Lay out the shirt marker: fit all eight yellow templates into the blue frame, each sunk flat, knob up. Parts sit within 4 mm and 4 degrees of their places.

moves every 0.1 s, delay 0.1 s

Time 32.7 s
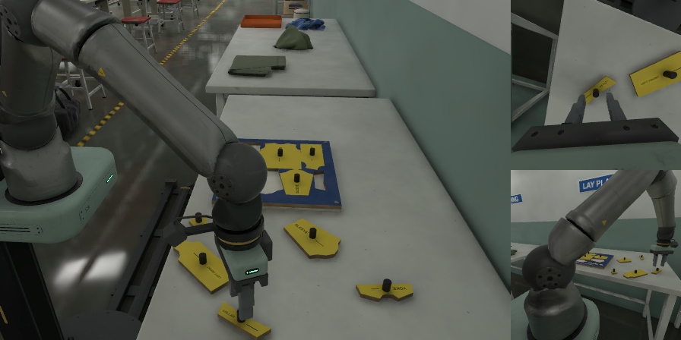C529 R493625363501600500467501594038e424523402

hold
hold
hold
R500504500
R500508500
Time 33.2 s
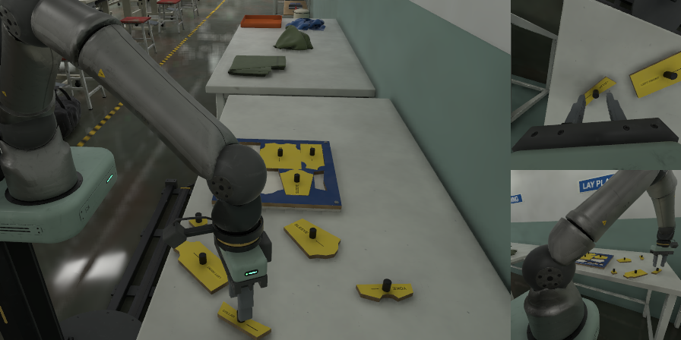C529 R493625363500600500467500594038e424523402

R500511500
R500512500
R500511500
R500508500
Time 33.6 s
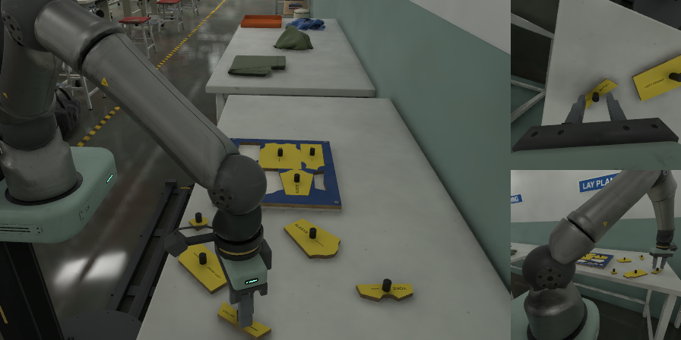C529 R493630363500600500467500594038e426525401

R500505500
R500503500
hold
hold
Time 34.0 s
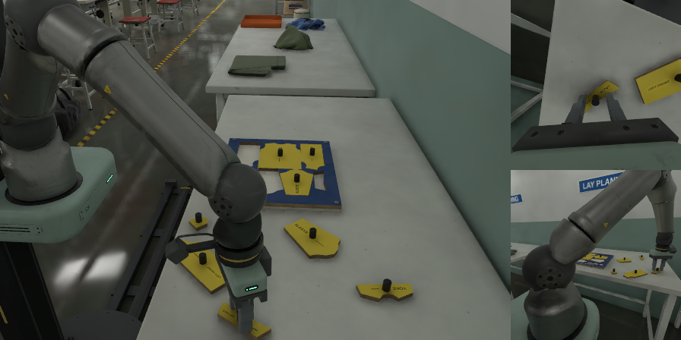C529 R493632363500600500467500594038e426526401

R500500500500500500462
hold
hold
hold
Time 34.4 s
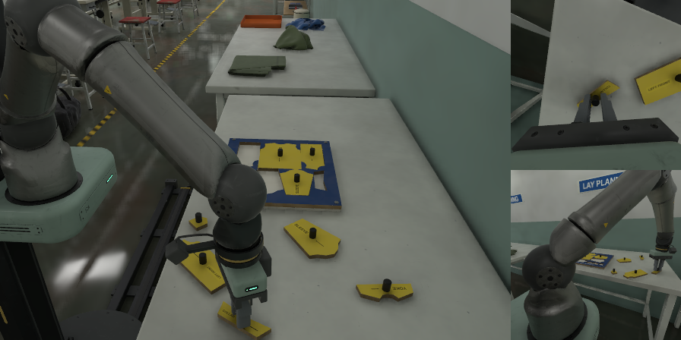C529 R493632363500600500467500594012e426526401

hold
hold
R500494500
R500486500
R501478501
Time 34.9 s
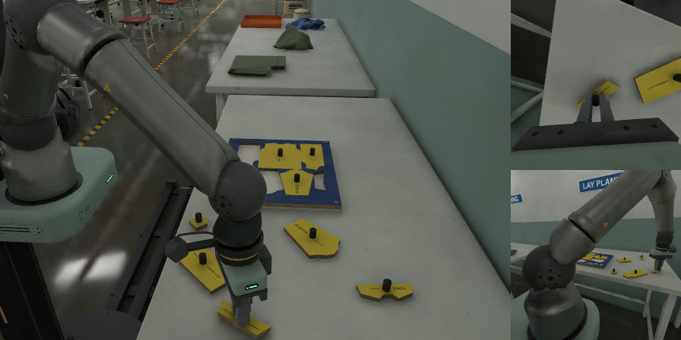C529 R493629363500600500467500594012e425524401

R503475505500501500500
R508478517500505500500
R513484531500509500500
R520492544500512500500
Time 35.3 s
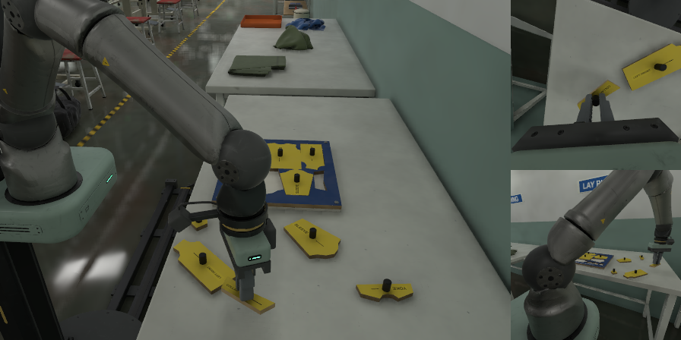C529 R496620370501600500474501597012e425519407

R524497553500515500500
R526500559500516500500
R526500560500516500500
R526500559501517500500
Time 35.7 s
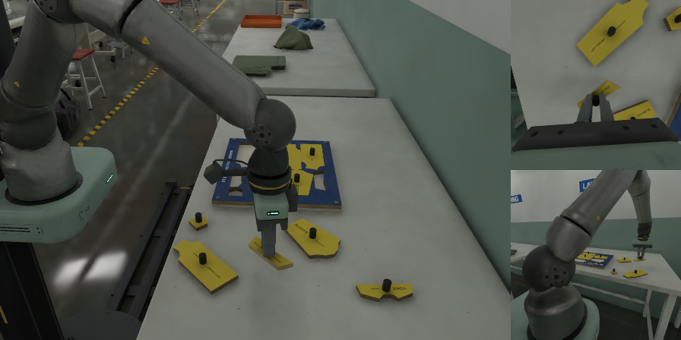C529 R507619395500600499497501600012e431517420

R527500560501517500500e517502525
R527500560500517500500e517504525
R526500560500517500500
R526500559500517500500
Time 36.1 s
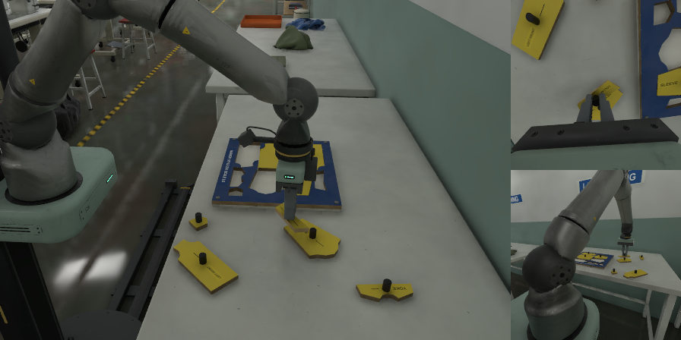C529 R519619422500600499523500597012e439518432

R526500559500516500500
R527500559500516500500
R526500559501517499500
R525501558501517499500
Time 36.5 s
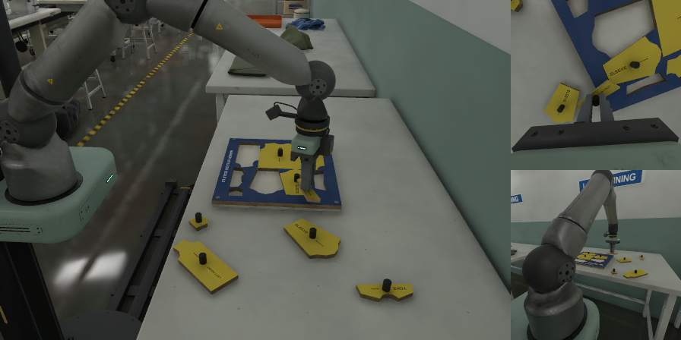C529 R530619448500600500547500588012e447523446

R524501553500515500500
R519503542500511500500
R512506528500508500500
R506508513
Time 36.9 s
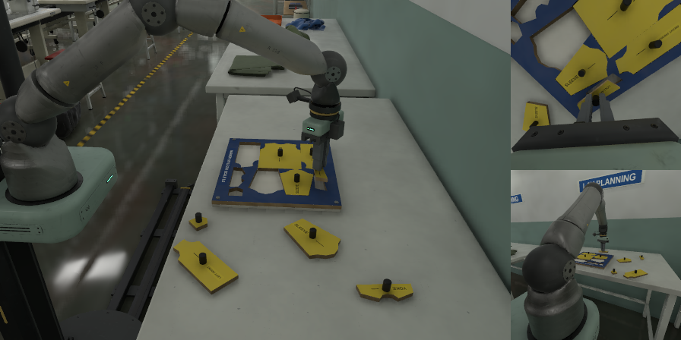C529 R538621467500600500562500578012e454531456

R502511505
R501510500500500499500
R500509500
R500507500
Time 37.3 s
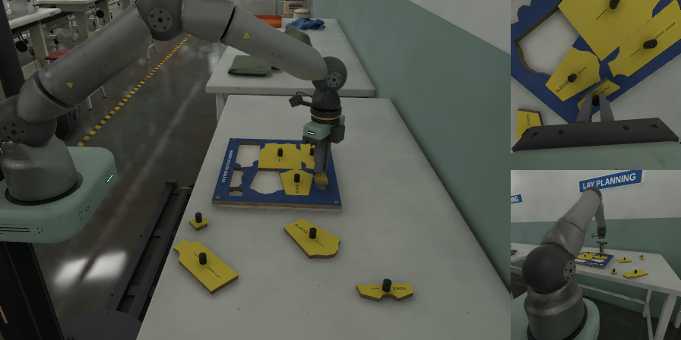C529 R539625468500600500563500578012e455533457

R500504500
hold
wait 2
R499501499
R499502499500501500500
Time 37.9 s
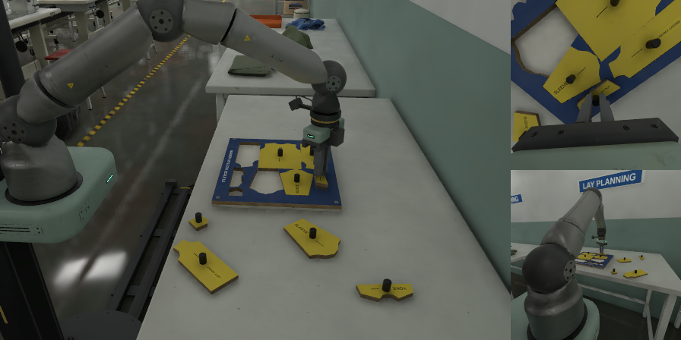C529 R538626468500600500563500578012e455533457

R500503500
R500504500
R500505500
R500505500
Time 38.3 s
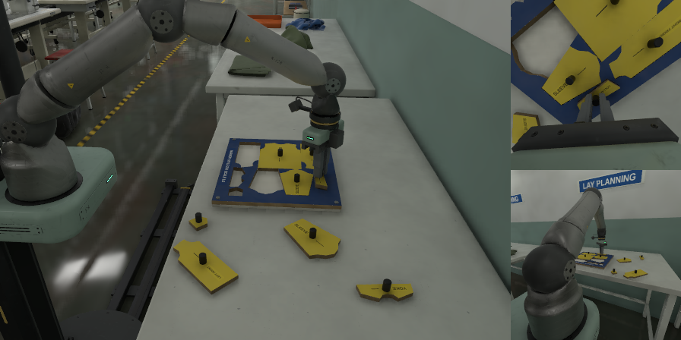C529 R538628468500600500564500577012e456533457

R500506500
R500506500
R500504500
hold
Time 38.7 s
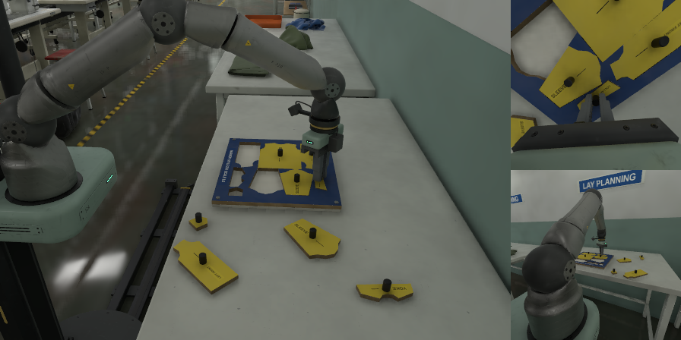C529 R538630468500600500564500577012e456534457

hold
R500501500500500501526
hold
hold
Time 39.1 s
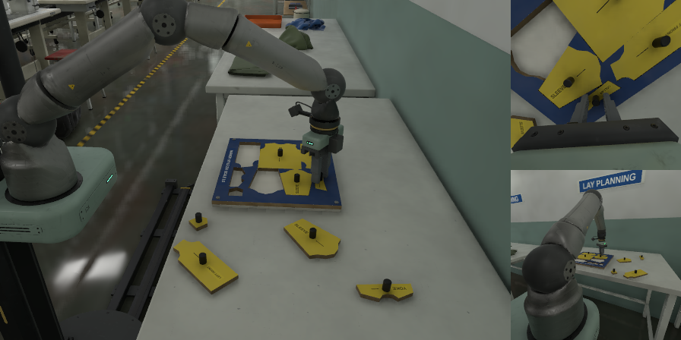C529 R538630468500600500564501577038e457535457

hold
R500498500
R500494500
R500488499
R499483498
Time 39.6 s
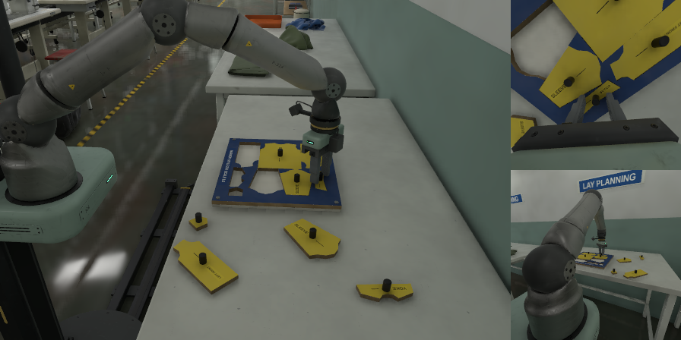C529 R538629468500600500564501577038e456534457

R498483491
R496487479
R493492466
R490496455
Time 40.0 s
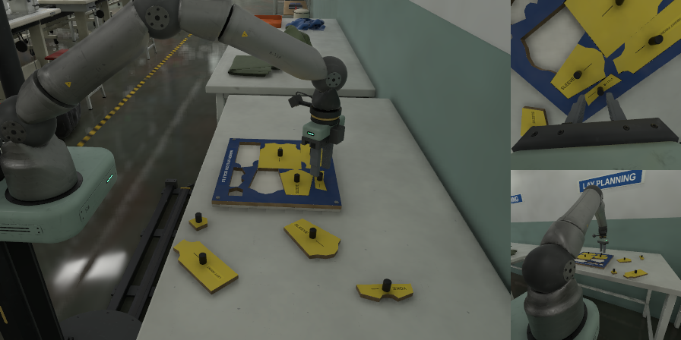C529 R537622461500600500564501577038e453530453

R489499449
R489500446
R489501446e492495472
R489502446e493498472
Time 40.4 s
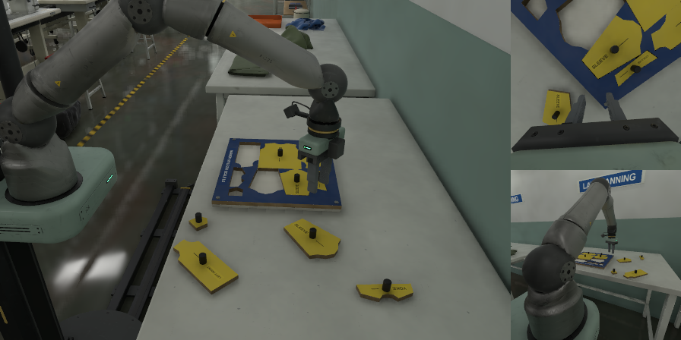C529 R532622439500600500564500577038e449526442

R490503450e494500476
R491505457
R493506468
R496505481
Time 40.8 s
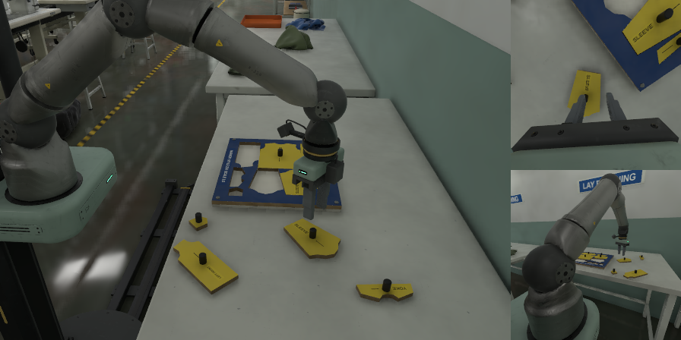C529 R528623418500600500564500577038e448527433

R498504492
R500503498
hold
hold
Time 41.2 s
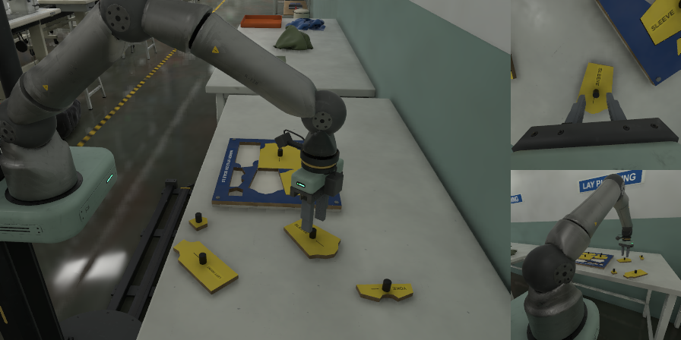C529 R528625415500600500564500577038e448528432

hold
hold
R500504500
R500508500
R500511500
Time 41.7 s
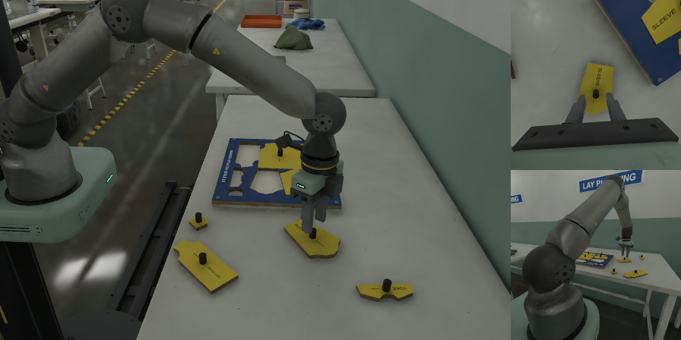C529 R528627415500600500564501577038e448528431

R500512500
R500511500
R500508500
R500505500
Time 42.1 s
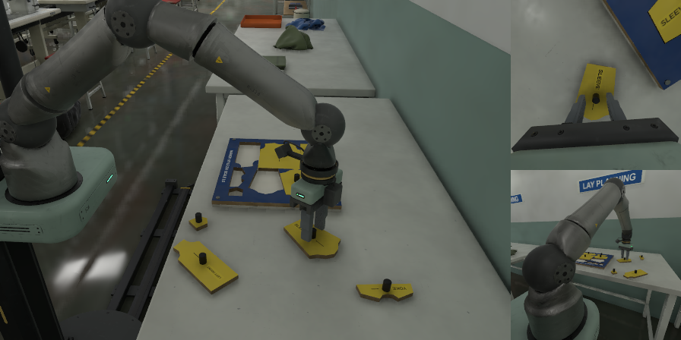C529 R528631415500600500564501577038e450530431

R500503500
hold
hold
R500500500500500500462
hold
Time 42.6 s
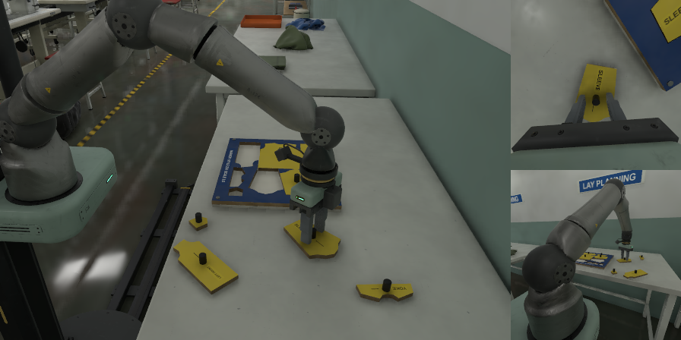C529 R528632415500600500564501577038e450530431

hold
hold
hold
hold
R500494501
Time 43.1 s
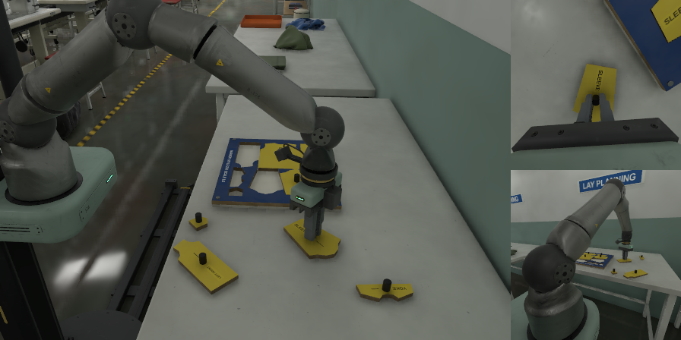C529 R528632415500600500564501577012e450530431

R500487501
R499479502500501499500
R498474505500502500500
R493476517500506500500
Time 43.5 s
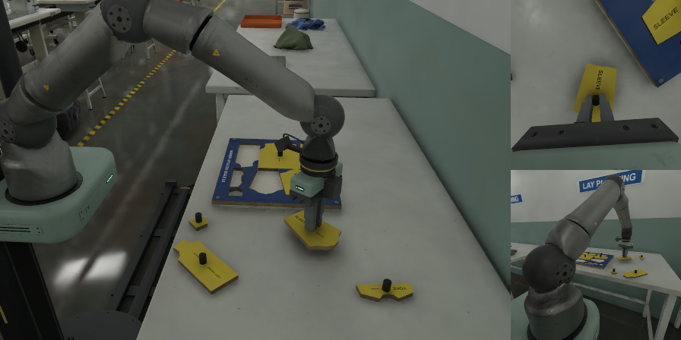C529 R527624416500600500565500576012e447526433

R488484531500511500500
R482491545500517500500
R478497554500521500500
R476500559500522501500
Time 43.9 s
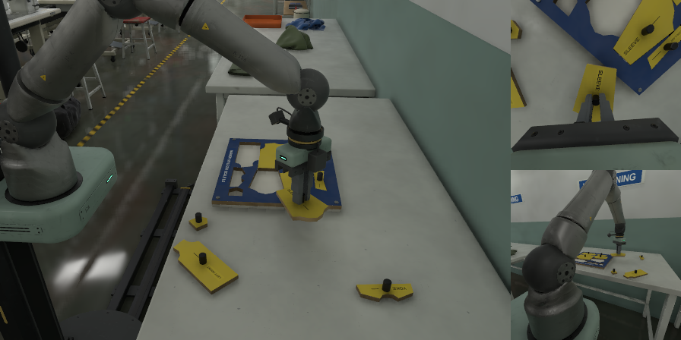C529 R520619434501600499581500558012e441517443

R475500560500522501500
R476500559500522500500
R478500555500521500500
R483503542501516500500
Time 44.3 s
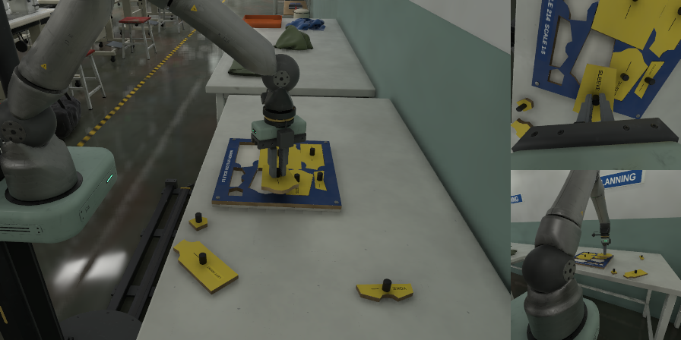C529 R509619460500600499596500529012e434511457

R488506528501511500500
R494508514500506500500
R499510505
R500511501
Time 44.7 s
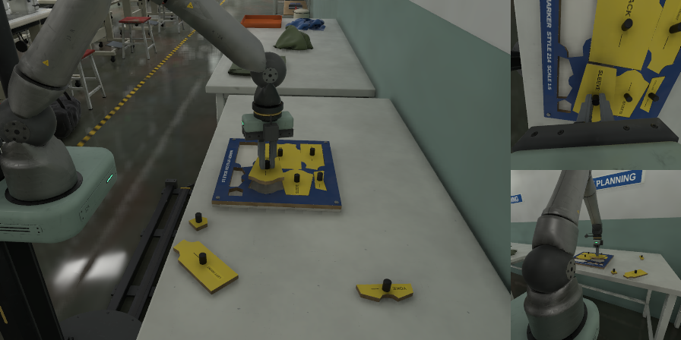C529 R506623467500600499598500519012e433510462

R500509500
R500506500
R500504500e502502496
hold
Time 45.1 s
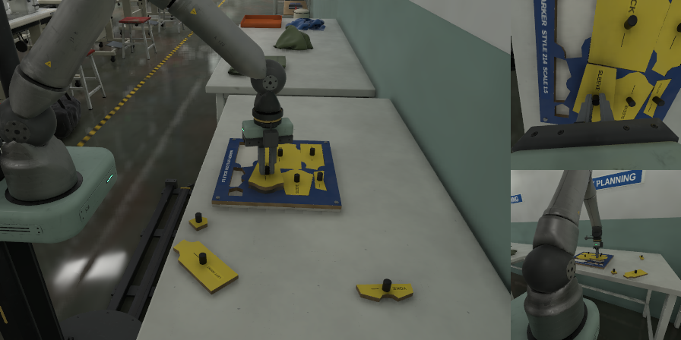C529 R506626468500600499598500519012e435512461

hold
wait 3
R500501499
R500502499
R500504500
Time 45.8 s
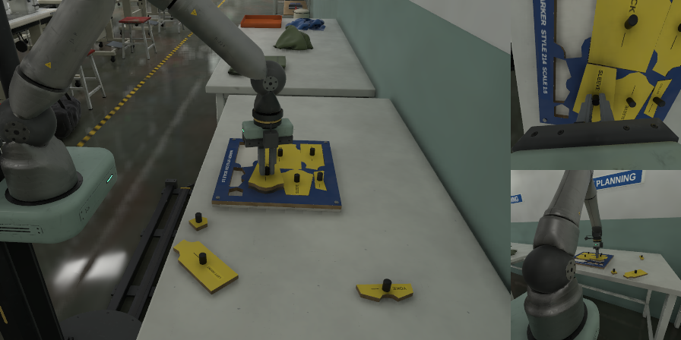C529 R506626467500600499598500519012e435512461

R500505500
R500505500
R500505500
R500506500
